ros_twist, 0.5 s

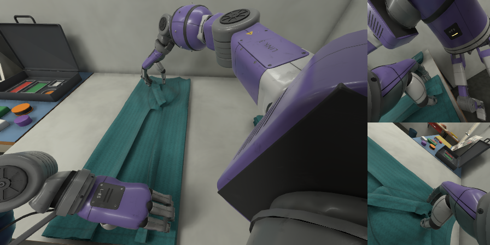R 643 -427 48, -10 -8 -99, 77 63 -13, 49, tips 15 14 124, 21 78 125, 4 78 125, -13 76 122. L 263 -65 31, -25 -18 -95, 77 56 -30, 49, tips 15 -15 124, 21 -79 125, 4 -79 125, -13 -79 122. Base. Head -50 45. Camera 174 -62 375, 46 -54 -71, -77 -64 0

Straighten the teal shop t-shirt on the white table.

right_twist: {linear: {x: -0.008, y: 0.004, z: 0.002}, angular: {x: 0.07, y: -0.09, z: -0.09}}
right_gripper: {position: 0.050}
right_thumb: {thumb_x: 0.000, thumb_y: 0.003, thumb_z: 0.000}
right_index: {index_x: 0.000, index_y: 0.000, index_z: 0.000}
right_middle: {middle_x: 0.000, middle_y: 0.000, middle_z: 0.000}
right_ring: {ring_x: 0.000, ring_y: 0.004, ring_z: -0.001}
left_twist: {linear: {x: 0.001, y: -0.002, z: 0.004}, angular: {x: 0.15, y: -0.21, z: 0.00}}
left_gripper: {position: 0.050}
left_thumb: {thumb_x: 0.000, thumb_y: -0.002, thumb_z: 0.001}
left_index: {index_x: 0.001, index_y: 0.002, index_z: 0.001}
left_middle: {middle_x: 0.000, middle_y: 0.000, middle_z: 0.000}
left_ring: {ring_x: 0.000, ring_y: 0.000, ring_z: 0.000}
cmd_vel: {linear: {x: 0.000, y: 0.000}, angular: {z: 0.000}}
head: {pan: 0.00, tilt: 0.00}
